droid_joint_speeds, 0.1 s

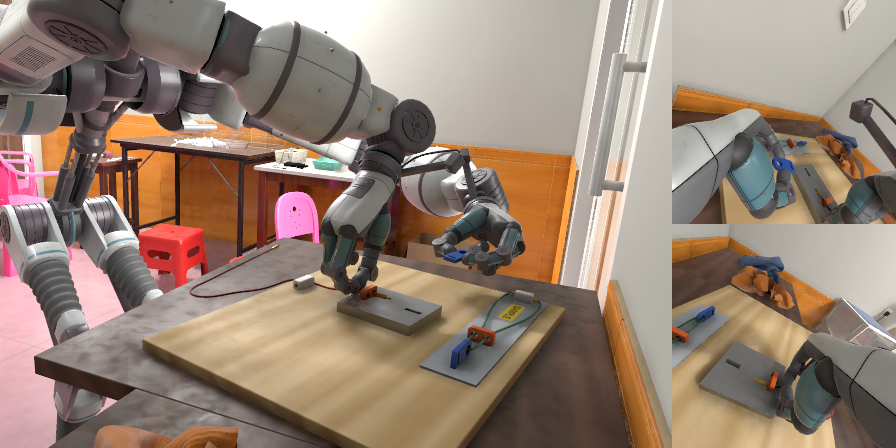R joints 140 9 -116 79 91 -104 155, 809 -13 808, 2 -1 -100, 0 -100 1, 0, tips 24 50 133, 28 65 136, 9 55 79. L joints 97 47 -64 82 128 -34 15, 896 118 847, -14 -92 -37, -99 14 0, 8, tips 25 -37 133, 27 -74 135, 9 -56 78. Torso joints 270. Base. Camera 1256 -577 1078, -63 74 -24, 75 66 6

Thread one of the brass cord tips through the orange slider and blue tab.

[0.00, 0.00, 0.00, -0.01, -0.01, 0.00, -0.01, 1.00, 0.000, 0.000, 0.000, 0.000, 0.000, 0.000, 0.000, 0.000, 0.000, 0.00, 0.00, 0.00, 0.01, 0.00, 0.00, 0.01, 1.00, 0.000, 0.000, 0.000, 0.000, 0.000, 0.000, 0.000, 0.000, 0.000, 0.000, 0.000, 0.000, 0.00]
